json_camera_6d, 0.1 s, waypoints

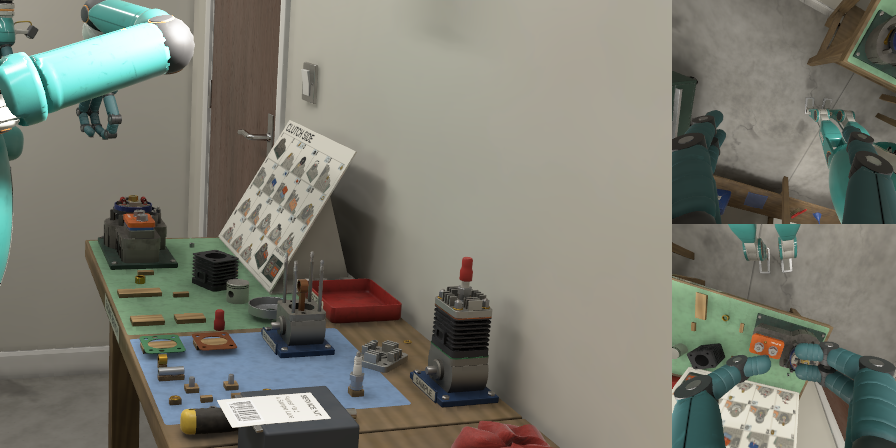R -453 -164 1941, -6 97 23, -63 -21 75, 23, tips 0 -21 129, 12 18 130, -12 18 130. L -715 -293 2150, -6 97 23, 63 21 -75, 126, tips 0 75 145, 12 -74 147, -12 -74 147. Base. Camera 544, 6 -97 -22
{"right": {"position": [-0.453, -0.164, 1.941], "rotation": [-0.775, 0.097, -0.625, -0.630, -0.212, 0.747], "gripper": 0.023, "thumb": [0.000, -0.021, 0.129], "index": [0.012, 0.018, 0.130], "middle": [-0.012, 0.018, 0.130]}, "left": {"position": [-0.715, -0.293, 2.150], "rotation": [0.774, -0.098, 0.626, 0.631, 0.212, -0.746], "gripper": 0.126, "thumb": [0.000, 0.075, 0.145], "index": [0.012, -0.074, 0.147], "middle": [-0.012, -0.074, 0.147]}, "base": [0.000, 0.000, 0.000]}

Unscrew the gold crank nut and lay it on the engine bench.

{"right": {"position": [-0.452, -0.163, 1.943], "rotation": [-0.775, 0.096, -0.625, -0.629, -0.212, 0.748], "gripper": 0.023, "thumb": [0.000, -0.021, 0.130], "index": [0.012, 0.020, 0.131], "middle": [-0.012, 0.020, 0.131]}, "left": {"position": [-0.714, -0.292, 2.152], "rotation": [0.773, -0.096, 0.626, 0.631, 0.212, -0.746], "gripper": 0.126, "thumb": [0.000, 0.075, 0.145], "index": [0.012, -0.074, 0.147], "middle": [-0.012, -0.074, 0.147]}, "base": [0.000, 0.000, 0.000]}
